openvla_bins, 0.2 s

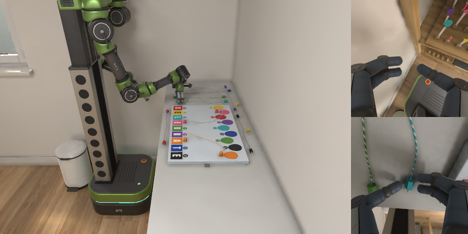R 22 -104 1714, -3 88 47, 22 47 -86, 25, tips 0 -21 130, 12 21 131, -12 21 131. L -214 -147 1976, 49 46 74, 39 65 -66, 25, tips 0 22 129, 12 -20 130, -12 -21 130. Base. Camera 1629, -3 -87 -50

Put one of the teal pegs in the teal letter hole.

128 130 130 128 128 128 51 128 128 128 128 128 128 128 128 128 128 128 128 128 128 128 51 128 128 128 128 128 128 128 128 128 128 128 128
